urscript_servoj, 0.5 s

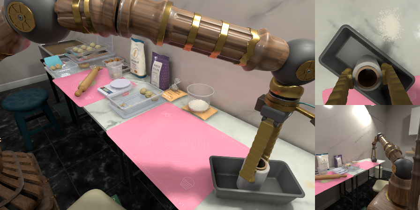R joints 49 63 42 0 76 42, 804 -893 106, 0 0 -100, -100 2 0, 67. Camera 341 -991 563, 55 64 -54, 76 -65 -1
servoj([0.8501, 1.0946, 0.7260, -0.0006, 1.3238, 0.7362])
rq_move(133)

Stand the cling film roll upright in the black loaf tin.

servoj([0.8499, 1.0958, 0.7261, -0.0013, 1.3227, 0.7365])
rq_move(73)
